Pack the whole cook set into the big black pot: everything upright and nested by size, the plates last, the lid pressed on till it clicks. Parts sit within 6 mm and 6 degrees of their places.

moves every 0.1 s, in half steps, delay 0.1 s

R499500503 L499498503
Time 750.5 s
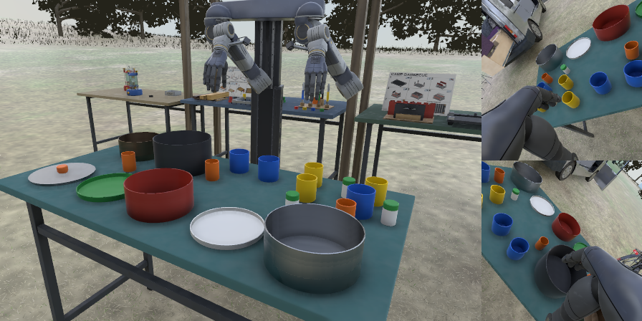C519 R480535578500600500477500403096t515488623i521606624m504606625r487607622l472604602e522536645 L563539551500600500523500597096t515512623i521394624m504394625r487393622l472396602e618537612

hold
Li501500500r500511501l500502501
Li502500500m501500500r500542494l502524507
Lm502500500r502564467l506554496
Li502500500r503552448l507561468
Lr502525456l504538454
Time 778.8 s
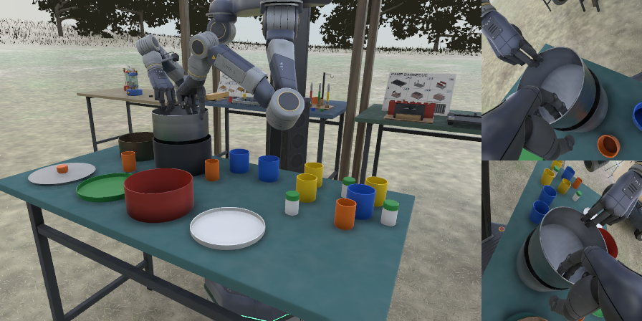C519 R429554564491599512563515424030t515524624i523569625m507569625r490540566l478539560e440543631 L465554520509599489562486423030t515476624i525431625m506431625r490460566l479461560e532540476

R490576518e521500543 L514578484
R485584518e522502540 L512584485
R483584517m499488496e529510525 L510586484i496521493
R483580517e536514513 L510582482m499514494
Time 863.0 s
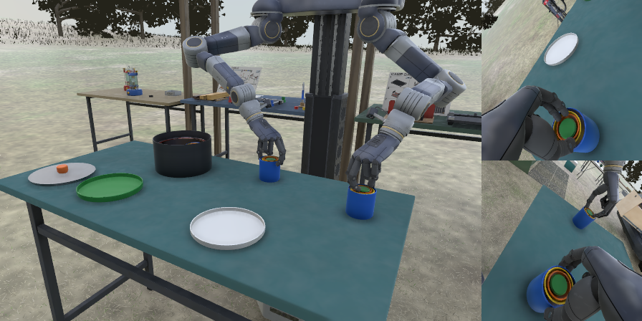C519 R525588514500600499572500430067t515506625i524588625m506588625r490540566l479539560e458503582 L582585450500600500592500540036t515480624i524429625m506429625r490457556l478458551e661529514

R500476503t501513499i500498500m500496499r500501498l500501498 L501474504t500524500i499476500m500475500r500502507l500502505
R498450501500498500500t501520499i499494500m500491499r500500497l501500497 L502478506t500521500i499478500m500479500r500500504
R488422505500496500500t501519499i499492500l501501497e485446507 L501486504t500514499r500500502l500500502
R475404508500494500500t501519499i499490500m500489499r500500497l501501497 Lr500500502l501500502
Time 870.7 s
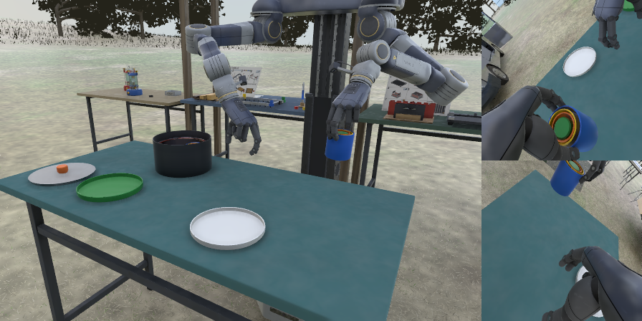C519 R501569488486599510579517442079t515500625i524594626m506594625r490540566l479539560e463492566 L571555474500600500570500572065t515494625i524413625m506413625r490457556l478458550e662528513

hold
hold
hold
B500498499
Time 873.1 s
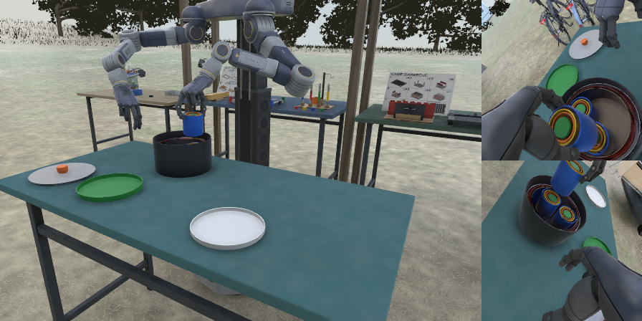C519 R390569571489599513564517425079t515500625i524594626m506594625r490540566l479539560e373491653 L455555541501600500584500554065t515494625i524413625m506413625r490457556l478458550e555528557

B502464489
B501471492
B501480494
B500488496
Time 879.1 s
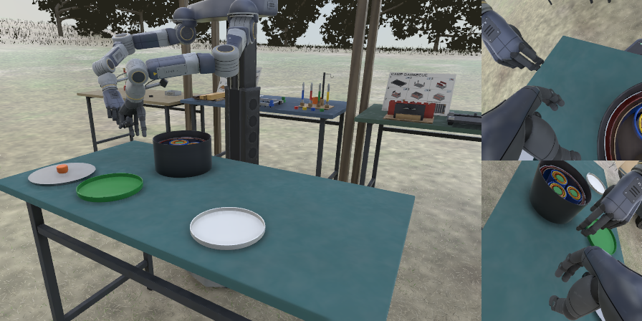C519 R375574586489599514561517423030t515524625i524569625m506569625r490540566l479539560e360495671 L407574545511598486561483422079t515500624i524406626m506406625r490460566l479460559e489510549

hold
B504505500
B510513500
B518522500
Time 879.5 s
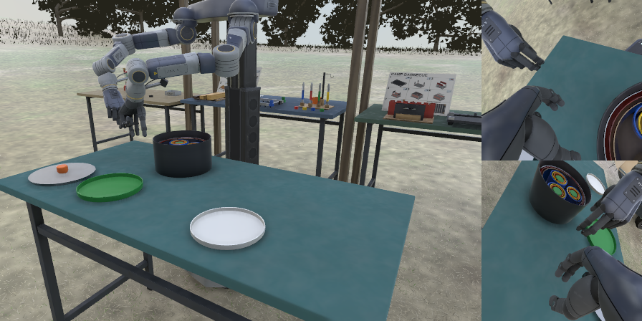C519 R375574585489599513561517422030t515524625i524569625m506569625r490540566l479539560e360495670 L407573544511598486561482423079t515500624i524406626m506406625r490460566l479460559e489510548

B525531500
B531538500
L502502497 B535544500
B538548500
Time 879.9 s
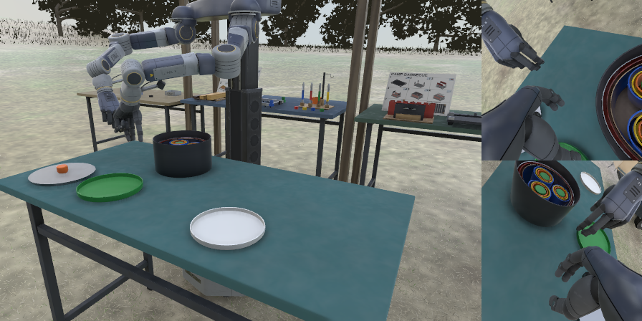C519 R377574566490599514561517422030t515524625i524569625m506569625r490540566l479539560e362495653 L409574525511598486561482423079t515500624i524406626m506406625r490460566l479460559e490510532

B540550500
B540550500
B539549501
R501498503 B537546501
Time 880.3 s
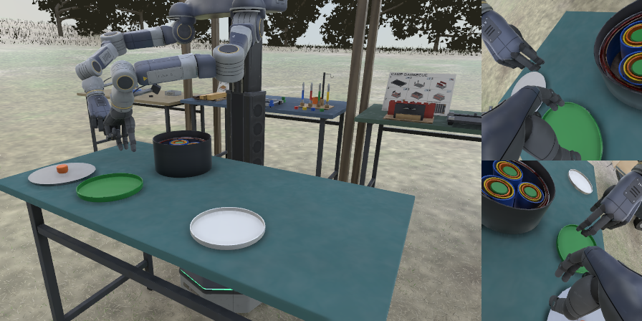C519 R380574538489598514561517423030t515524625i524569625m506569625r490540566l479539560e364495626 L412574497511598486561483422079t515500624i524406626m506406625r490460566l479460559e492510504

B533541500
B528535500
B522528500
B516519500
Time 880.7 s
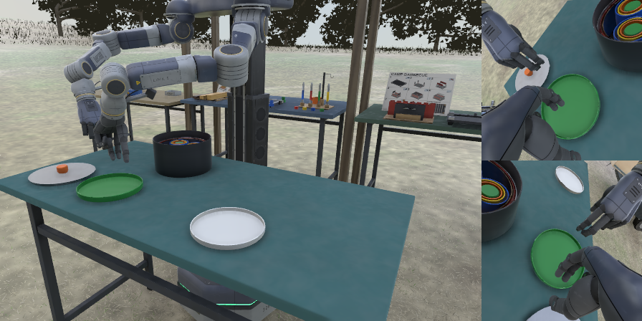C519 R382574515489598514561518423030t515524625i524569625m506569625r490540566l479539560e366495603 L414574474511599487561483423079t515500624i524406626m506406625r490460566l479460559e495510481

B508510500
hold
hold
hold
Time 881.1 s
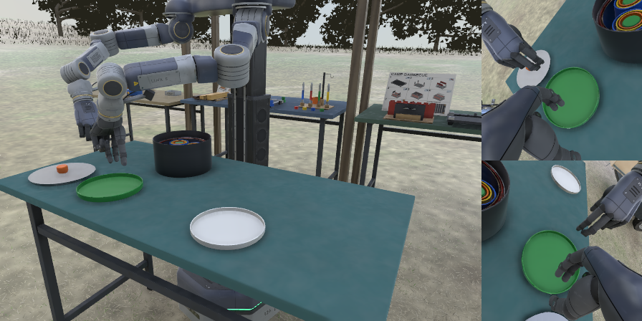C519 R382574511489598514561517423030t515524625i524569625m506569625r490540566l479539560e367495596 L414574470511598486561483423079t515500624i524406626m506406625r490460566l479460559e496510474

hold
hold
hold
hold
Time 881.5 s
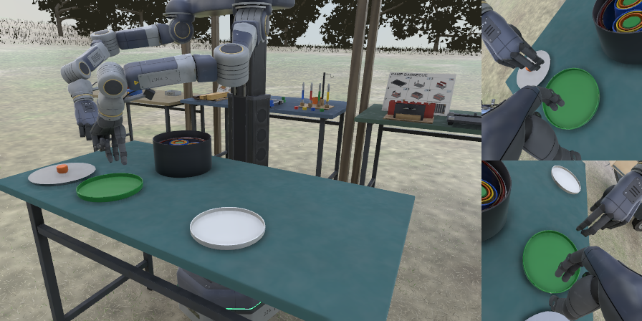C519 R382574511489598514561517423030t515524625i524569625m506569625r490540566l479539560e367495596 L414574470511598486561483423079t515500624i524406626m506406625r490460566l479460559e496510474

hold
hold
hold
R499544504 L498544503t500492500i500508500m500509500
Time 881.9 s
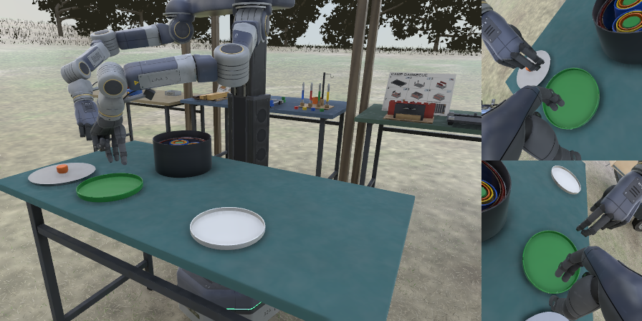C519 R382574511489599514561517423030t515524625i524569625m506569625r490540566l479539560e367495596 L414574470511598486561483423079t515500624i524406626m506406625r490460566l479460559e496510474

R497588505 L495588504t500488500i500511500m500512500
R497606505500502500500e523562484 L495604504500502500500t500489500i500511500m500512500
R497598505e525554481 L495598504t500489500i500511500m500512500
R501578506 L499578504t500490500i500512500m500512500
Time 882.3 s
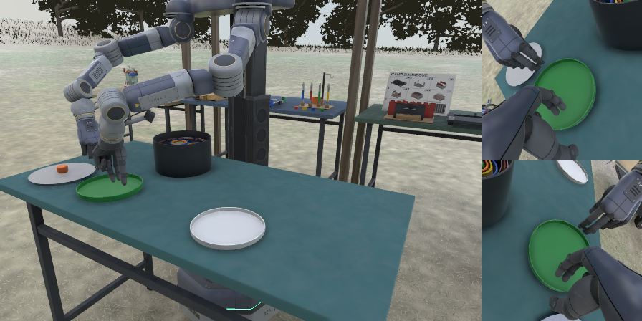C519 R381592511490598514560517422030t515524625i524569625m506569625r490540566l479539560e370504594 L413592470511599487560483422056t515489625i524418626m506418625r490460566l479460559e492517478

R504552505 L502550504t500490500i500512500m500511500
R502524504 L503522502t500491500i500506500m500505500
L503506502t500497500i500503500m500503500
Lt500497500i500501500
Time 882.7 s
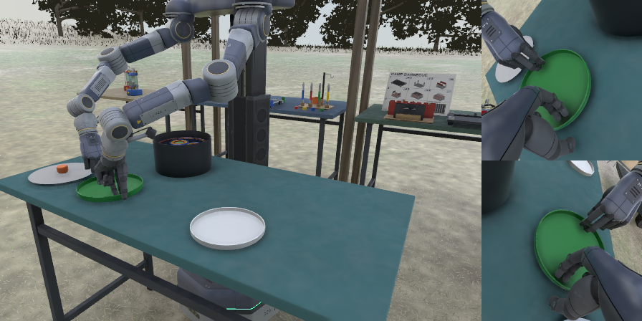C519 R382601512490599513560517422029t515524625i523568625m506569625r490540566l479539560e373512592 L413601471510599487560483422033t515478625i524430625m506430625r490460566l479460559e487521482

R499504502 L504504498t500496499i500504500m500503500
R494504508 L507504493t501489498i500506499m500506499r500500497l500500498
R490504515 L513504485t500499500i501500500m500499500r500500501l500501500
R485506522i500501501 L517504482i500497500r500500501
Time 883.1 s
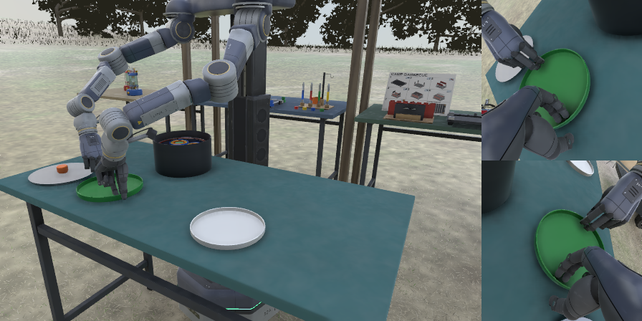C519 R381601512490599513560516422030t515524625i524569625m506569625r490540566l479539560e373512593 L414602470510599487560483422022t516471623i523435625m506434625r490460564l479460558e487521482

R485504522 L517502482t499505501i500496501
R488488518 L516486487l500500501e510488490
R492466516 L512464493e520480482
R490436522502496504500i500494500m500493499e474454524 L509434511498496499500m500505499e534478475
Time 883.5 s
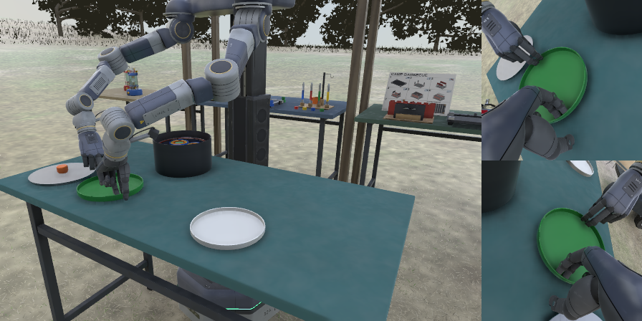C519 R379599515490599513560516422036t515524625i524575626m507575626r490540566l479539560e372512596 L415600468510599487560484422035t515475624i524425626m506425626r490460566l479461559e489520481

R489418538502494501500i500493499m499492498e470444537 L510416531498494499500i499507499m500507499e544476474
R488418557502494501500i500491499m499491498 L512418554498492499500i499508499m500508499e542480480
R487428573502492501500m499490498 L511430570497492498500i499509499m500510498e535482485
R482442584502492501500i499490498m500489497 L508442581497492498500i499510498m500511497
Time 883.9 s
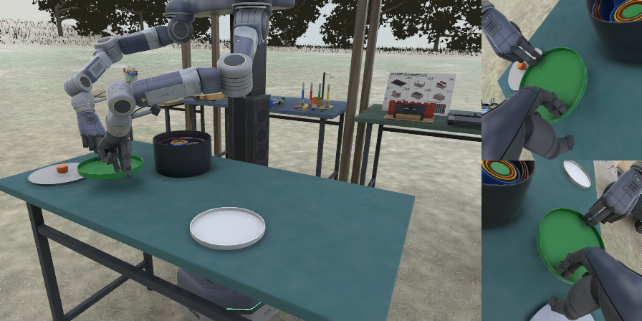C519 R378584523489599512564516425035t515524625i525574627m506574626r490540566l479539560e366502604 L416584478510599487563484424036t515475624i524425626m507425627r490460566l479461560e498516476

R480454590502494501500i499490498m500489497 L506454587499492497500i499511498m500511497
R479464595503494502500i499489498m500488497 L507462589499490497500i499512498m499512497
R481470599503492502500i499489498m499488497e502474583 L508470592498490499500i499512498m499512497e499494497
R480474600503492502500i498489497m499487496e506474584 L509474593498492499500i499512497m499512496e494494498
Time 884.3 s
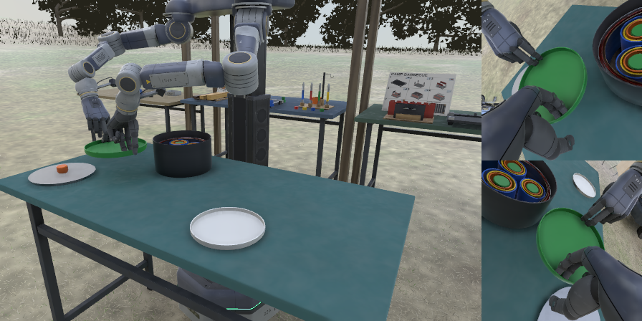C519 R375574540488599511568516428034t515524625i525573626m507573626r490540566l479539560e364496622 L416574498511599488568483428034t515476624i524427626m506427626r490460566l479461560e502515475

R481478603503494502500i498488497e513478584 L509478593498492499500i499512497m500512496e483496500
R481482603503494502500m499487496e519482583 L508484595499492497500i499513497m500512496e476500503
R480486605503494502500i499488497m500487496e524484582 L508488595499492497500i499513497m500513496e468500508
R478490604503494502500m500487496e529486578 L510490596497492498500i499513497
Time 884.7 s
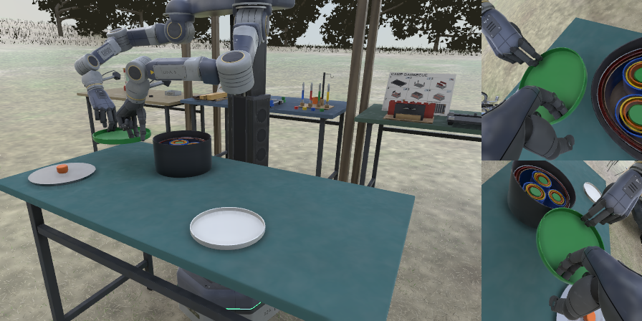C519 R373570560488599510572516432033t515524625i524571626m506572626r490540566l479539560e366491640 L415570520512599489571484432032t515476624i524428626m507428626r490460566l479461560e498515475

R478492604503492502500i499488497m500486495e533484576 L510492596497492498500i498514497m499513496
R477492605503492502500i498487497e537486571 L510494596499492497500
R479494606503494502500m499486495e542488570 L510496596499492497500i498515497
R480496605505494503500m499485495e542484562 L511498597497492498500m499514495
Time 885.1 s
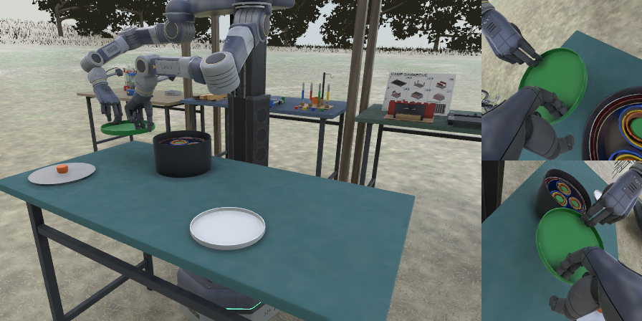C519 R371568580488599509576515436032t515524625i524571625m507571626r490540566l479539560e373489657 L415568543512599490575484436032t515475624i524428626m506429626r490460566l479461560e488516479

R479496602505494503500i498487497e542486555 L511500594497492498500i498515496
R479496587505494503500i498486497e536486544 L510502577i498515496
R483498568e527488531 L512502557498496499500i498516496m499514495
R486498541m499484495 L514502526
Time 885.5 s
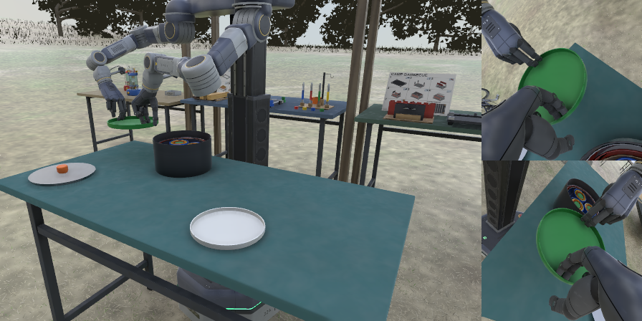C519 R369568597488599509579515440032t515524625i523571626m506571625r490540566l479539560e382487669 L414567563513599490578484439031t515475624i524429626m506430625r490460566l479461560e474518487

R488498521502500504500i499486496 L515502503m500514495
Ri499485496m499484494
Rm500484494 Li498516496
Lm500515495
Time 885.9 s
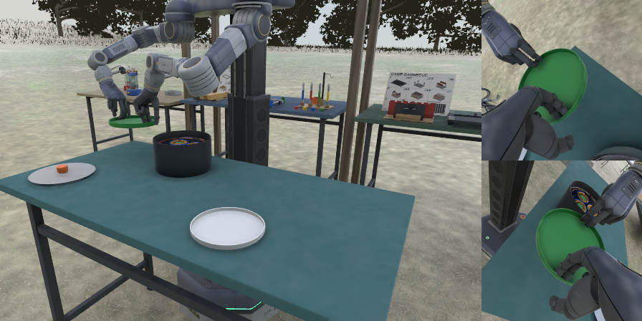C519 R369568599488599509579515441031t515524625i524570625m506570625r490540566l479539560e385486671 L414567565512599491578485440031t515475624i524429626m506430625r490460566l479461560e472518489

Li498517496
B500501500
Li498517495 B499508500
Ri498485496m499484495 B497520500
Lm499514495 B494532500
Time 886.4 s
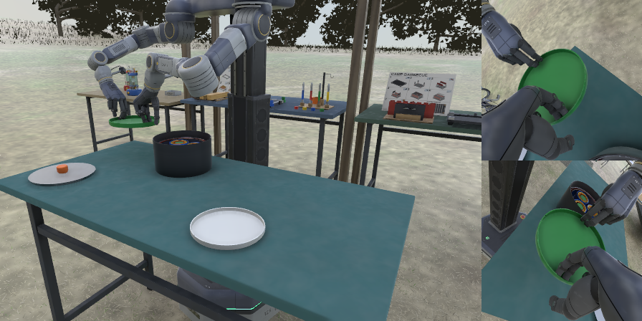C519 R369568599488599508579515441031t515524625i524570625m507570625r490540566l479539560e386486670 L415567565512599490578484440030t515475624i524430626m507430625r490460566l479461560e473518488

B493543500
Rm499483494 B491552500
L517502490i499516495m499514495 B490558499
R485500514 B490561499
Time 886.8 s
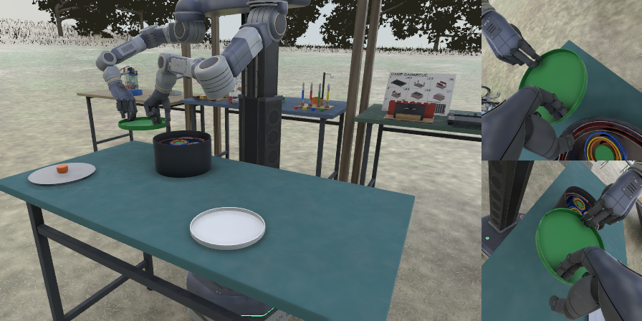C519 R384568588488599509579515441031t515524625i524570625m506570625r490540566l479539560e400486660 L430567554512599491578485440030t515475624i523431625m507431625r490460566l479461560e488518477

B490562499
B490561500
Ri498484496 B490558500
B492552500
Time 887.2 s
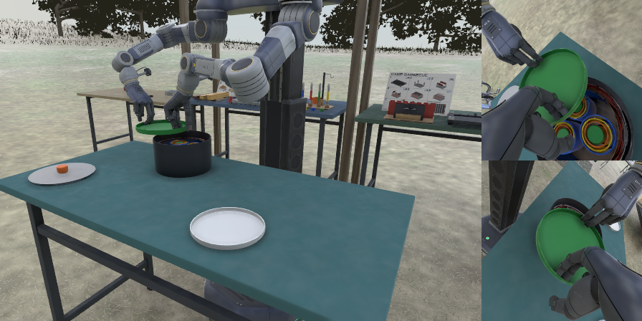C519 R406568572488599509579515441031t515524625i524570625m506570625r490540566l479539560e422486644 L452567538512599491578485440030t515475624i524431625m506431625r490460566l479461560e509518461

B493544499
B494534500
Lm499513496 B496522500
Li497517496 B499510500
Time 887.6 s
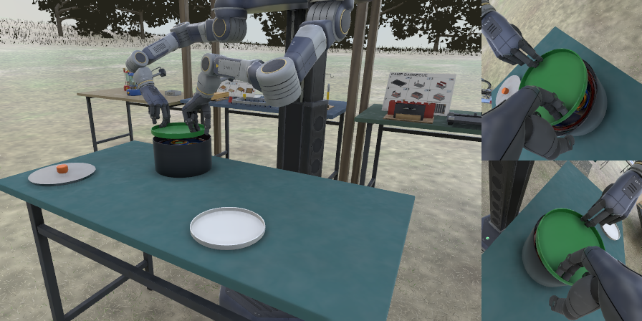C519 R423567560488599509579515441030t515524625i524569625m506570625r490540566l479539560e439486632 L468567525512599491578485440030t515475624i524431625m506431625r490460566l479461560e525518449

Rm500483493
hold
hold
hold
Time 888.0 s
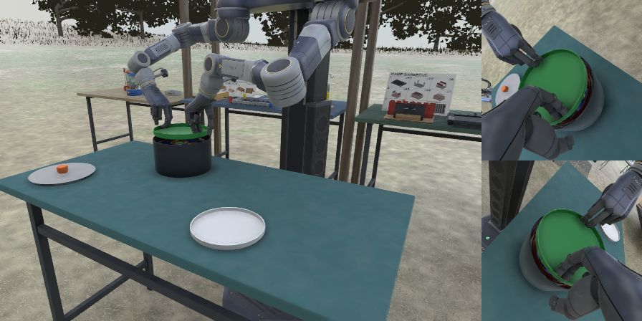C519 R424568559488599509579515440030t515524625i524569625m506569625r490540566l479539560e440486630 L469567524512599491578485440030t515475624i523430626m506430626r490460566l479461560e527518448

Lm500514495
Li499518495
hold
Rm499484494
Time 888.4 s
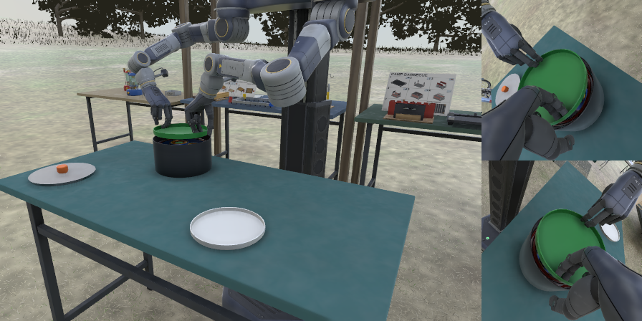C519 R425567558488599509579515440030t515524625i524569625m507569625r490540566l479539560e440486630 L470567524512599491578485440030t515475624i523430626m506430626r490460566l479461560e527518448

Ri498486495 Li498518494
R503498499500500500500 L503498499500500500500
R503498499 L506498499i497518494
R492498509502500504500i499489497 L516502491497498498500
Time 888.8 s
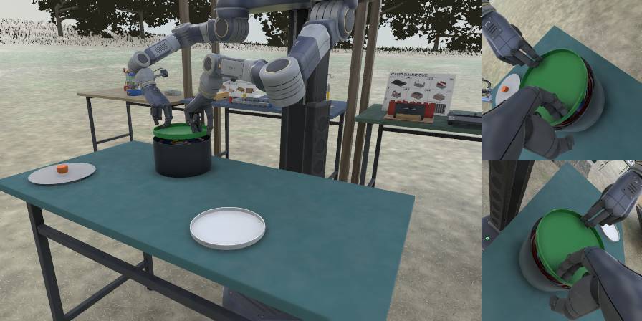C519 R425568558489599508579514441027t515524625i523566624m506566624r490540566l479539560e440487630 L469567525512599491578485440027t515475624i524434625m506434625r490460566l479461560e526519448

R481498518506502506500i499492498m500490496 L524504485496498495500i498511496m499507497
R480500518506502506500i499492499m500491497 L523506487i499511497m499506497
Ri499490498 Li499512497
Rm499487496 L514504490m500510496
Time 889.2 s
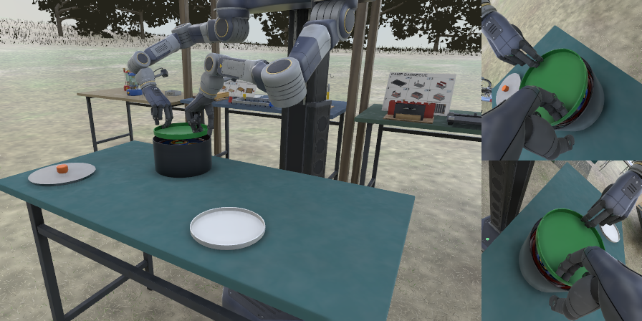C519 R425568558489599509579514441030t515524625i523569625m507569625r490540566l479539560e440487630 L470567524512599491579485440029t515475624i523431625m506431625r490460566l479461560e527519448

Ri499488497
Rm499486495 Li498515496
hold
Ri498487497
R488512514 L514516493
R488528514e496508495 L516532494i499516496
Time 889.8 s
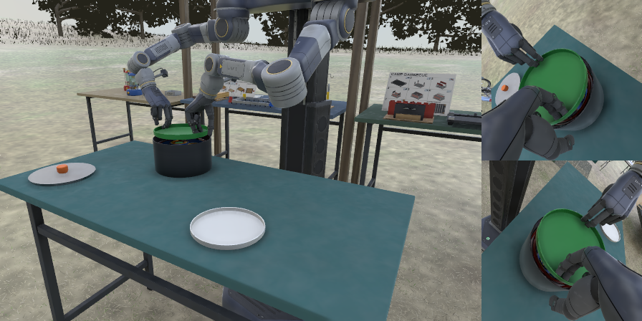C519 R424568558488599509579515441031t515524625i524570626m506570626r490540566l479539560e440487630 L470567524512599491579485440030t515475624i523430625m506430625r490460566l479461560e527519448

R489538512i499487496e496512495 L516542494m500511497
R489540512m499485494e496518492 L514544493
R488536511 L514538490
R488526511 L513530492
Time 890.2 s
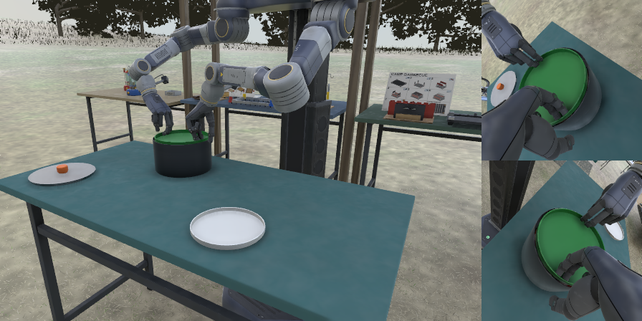C519 R425575559488599509579515441030t515524625i524569625m506570625r490540566l479539560e440490629 L470575524512599491579485440031t515475624i524430626m506430625r490460566l479461560e529522449

R494512508i498487497 L507516497m500512496
R501500503m500486495 L499504504
R507498497 L494502506i498515495
R511498495i499492498m500490496 L492500509
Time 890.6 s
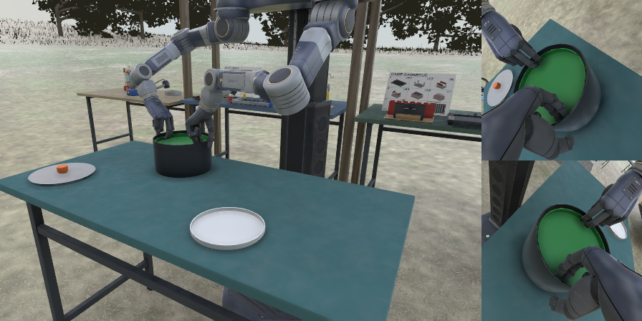C519 R425579558488599509579515441027t515524625i523565624m506566624r490540566l479539560e439493628 L469578525513599491579484440027t515475624i524434625m507434625r490460566l479461560e529524450

R509498497502500504500i500496499m500494497 L497498505i498508497m499504498
R504496501i500499500m500498499 Li499504499m499499500
Ri500502501m500501501 Li499500501m500492503
Ri500504501m500503501 Li500498501m500491503
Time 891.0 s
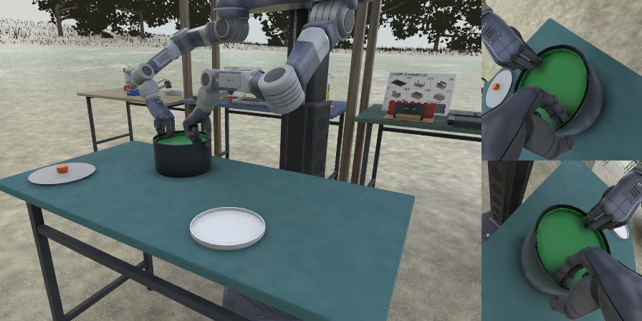C519 R427579557486598510579517441020t515524625i523560623m506559622r490540566l479539560e439492628 L467579526513599490578483440019t515475624i522442622m506440622r490460566l479461560e527523452

Ri501505501m500504501 L503498499i500497501m500493503
Ri501506501m500505501 Li501495501
Rt500498500i501507501m500507502 L502496501t500503500i501491502m500496501
R503490499t500497500i500507501m500508502 L503490499i501491501m500495500
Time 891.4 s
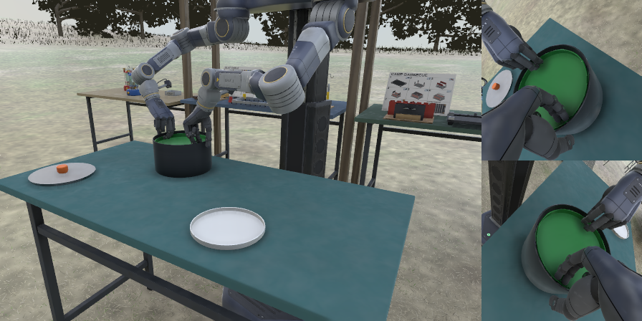C519 R427578557486598511579518441025t515524625i523565625m506564623r490540566l479539560e439492628 L468578526514599490579483440025t515475624i522438624m506432625r490460566l479461560e527523452

R503480499 L503482499i501493501e491486496
R504466501e499480502 L503468499m500499500
R506460494e497476501 L505456496
R515468474e488484489 L513458477
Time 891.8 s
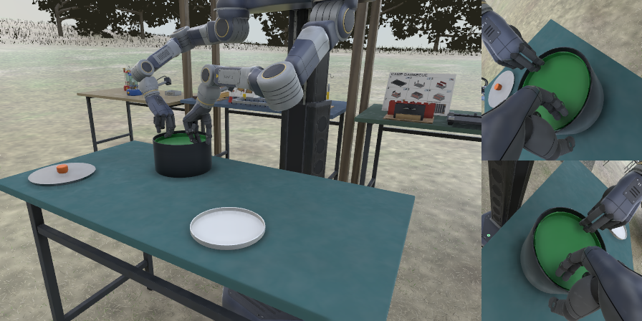C519 R427574557486598510579518441035t515522625i523572625m506571625r490540566l479539560e439490629 L468575526513599490579483441035t515478624i524429625m506428625r490460566l479461560e525521451

R526482450500502500500e475494473 L522468450
R536490425e463502458 L531476422500502500500
R543494408500502500500e454508440 L539482403
R547496401500504500500e452508429 L543490396498504499500
